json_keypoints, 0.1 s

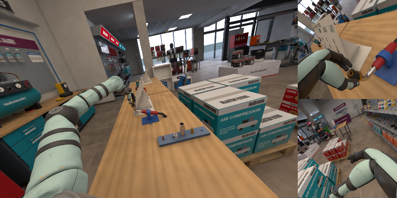R 385 -242 340, 73 58 -37, 57 -81 -14, 81, tips 13 -10 103, 18 89 104, 3 90 105. L 525 653 172, 2 -1 -100, -85 -53 -1, 31, tips 13 -18 105, 20 -61 106, 6 -62 106. Base. Head 47 12. Camera 202 69 438, 59 72 -37, 71 -68 -19
{"right": {"points": [297.0, -311.7, 384.1, 356.0, -201.8, 347.1, 413.5, -283.2, 333.5], "thumb": [12.6, -10.3, 103.3], "index": [17.8, 89.0, 104.3], "middle": [3.4, 89.6, 105.3]}, "left": {"points": [523.3, 654.4, 292.5, 503.6, 639.2, 172.3, 546.9, 666.2, 172.7], "thumb": [13.0, -17.7, 105.0], "index": [20.3, -61.0, 105.6], "middle": [5.5, -61.7, 105.6]}, "base": [0.0, 0.0, 0.000], "head": [0.823, 0.206]}

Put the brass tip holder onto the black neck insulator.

{"right": {"points": [297.1, -311.8, 384.0, 356.1, -201.9, 347.1, 413.6, -283.3, 333.4]}, "left": {"points": [522.1, 646.4, 313.6, 504.4, 633.3, 192.9, 547.8, 660.6, 194.5], "thumb": [13.2, -17.4, 105.0], "index": [20.3, -60.7, 105.6], "middle": [5.5, -61.8, 105.5]}, "base": [-0.2, 0.1, -0.001]}
